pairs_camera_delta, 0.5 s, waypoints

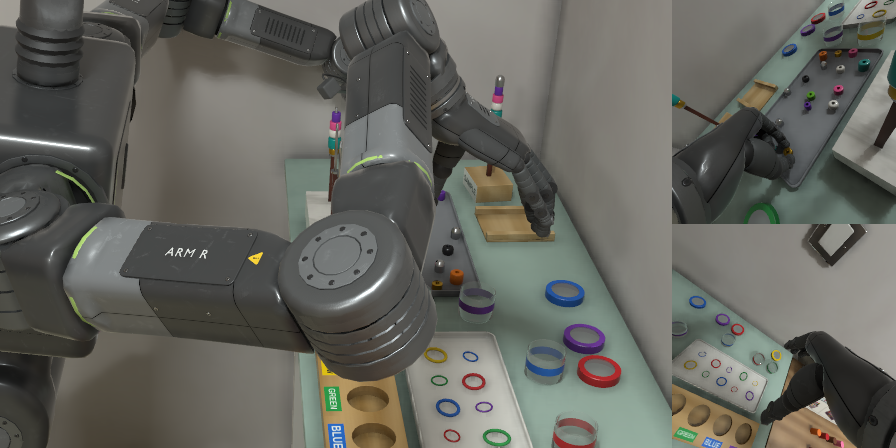R 143 -9 1123, -4 88 48, 100 0 8, 96, tips 15 -12 123, 21 106 124, 4 106 125, -13 107 122, -28 104 102. L 83 -44 1751, -12 93 34, -90 -24 36, 4, tips 15 -33 124, 16 -59 126, 6 -44 73, -10 -41 63, -22 -39 58. Base. Camera 1584, 4 -87 -48

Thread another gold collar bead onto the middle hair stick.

L: position x=-10 y=-57 z=-52 rotation rx=-0.1 ry=+0.4 rz=+0.3 grip=-3 thumb thumb_x=+0 thumb_y=-3 thumb_z=+0 index index_x=+0 index_y=+2 index_z=-1 middle middle_x=+0 middle_y=+0 middle_z=+0 ring ring_x=+0 ring_y=+0 ring_z=+0 little little_x=+0 little_y=+0 little_z=+0 | base forward=+0 left=+0 turn_left=+0.0
